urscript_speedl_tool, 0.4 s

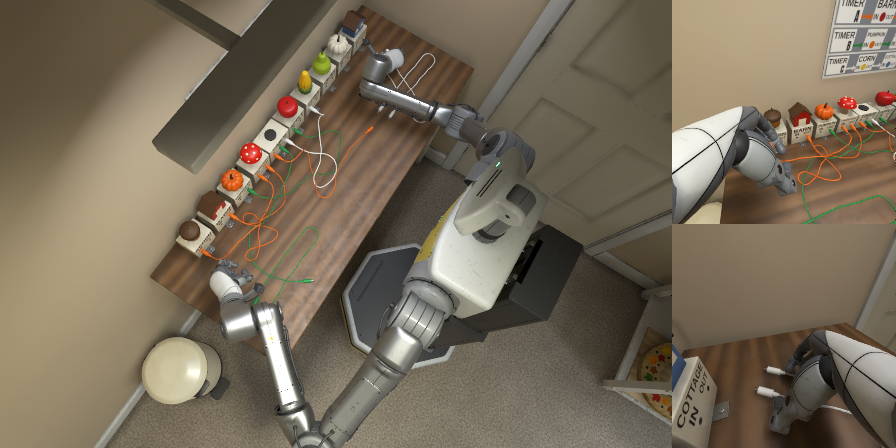R 257 1480 1080, -21 84 50, 92 0 39, 24, tips 15 22 122, 17 79 124, 7 47 80, -11 44 71. L -189 1311 262, 29 84 46, 84 0 -54, 5, tips 17 -36 122, 18 -66 124, 7 -47 80, -11 -44 72. Base. Camera 1513, 5 96 29, 100 -6 0

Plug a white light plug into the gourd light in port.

speedl(in_tool([0.017, -0.027, 0.073, 0.03, 0.00, -0.06]), a=5) # right
rq_move(214) # right
set_thumb([0.004, 0.014, 0.000]) # right
set_index([0.003, -0.016, 0.000]) # right
set_middle([0.000, 0.000, 0.000]) # right
set_ring([0.000, 0.000, 0.000]) # right
speedl(in_tool([0.000, 0.000, 0.000, 0.00, 0.00, 0.00]), a=5) # left
rq_move(244) # left
set_thumb([0.000, 0.000, 0.000]) # left
set_index([0.000, 0.000, 0.000]) # left
set_middle([0.000, 0.000, 0.000]) # left
set_ring([0.000, 0.000, 0.000]) # left
set_base([0.000, 0.000, 0.000])
